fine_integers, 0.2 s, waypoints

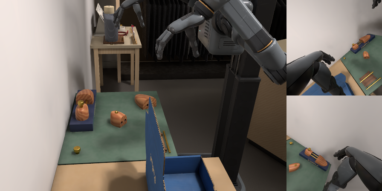R 487 87 419, 1 0 -100, 100 0 1, 96, tips 17 -13 122, 29 106 123, 6 107 125, -18 107 121. L 329 501 425, 1 0 -100, -100 0 -1, 96, tips 17 13 122, 29 -106 123, 6 -107 125, -18 -107 121. Base. Camera 475 1337 703, -4 -89 -46, -100 4 2
48685,8701,41924,22147,22178,129,9600,1683,-1275,12192,2906,10598,12349,560,10701,12461,-1797,10680,12108,32933,50147,42458,-22160,22167,-93,9600,1685,1272,12193,2907,-10605,12346,560,-10697,12457,-1799,-10699,12101,0,0,0

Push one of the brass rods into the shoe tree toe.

49818,8794,41373,22211,22215,-3,9600,1682,-1266,12195,2905,10593,12350,560,10697,12462,-1797,10676,12109,34052,50260,42081,-22212,22221,-5,9600,1685,1271,12193,2907,-10605,12346,560,-10698,12457,-1799,-10699,12101,97,0,-2
